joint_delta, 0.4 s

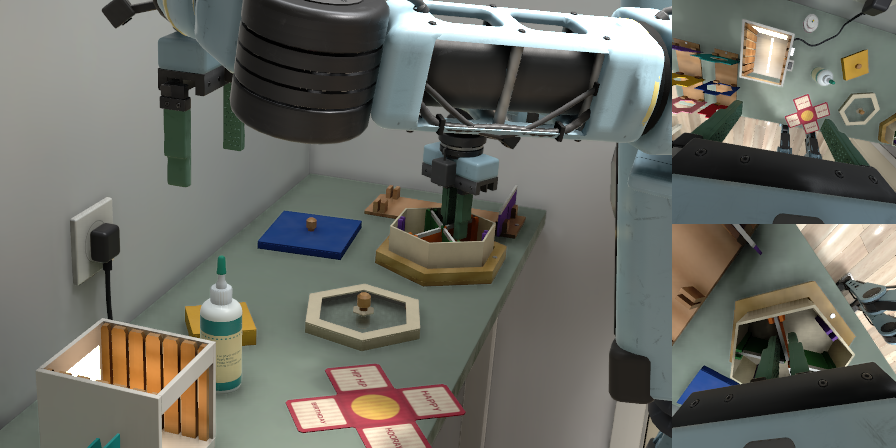R joints 16 58 -26 109 56 -89 150, 339 -396 46, 0 0 -100, -86 50 0, 14. L joints 103 42 -86 99 96 -97 58, 455 213 324, 0 0 -100, 0 -100 0, 110. Torso joints 520. Base. Camera 12 1142 661, 30 -88 -37, -94 -33 4

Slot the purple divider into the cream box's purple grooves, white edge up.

R502509508515511488507500 B500500500
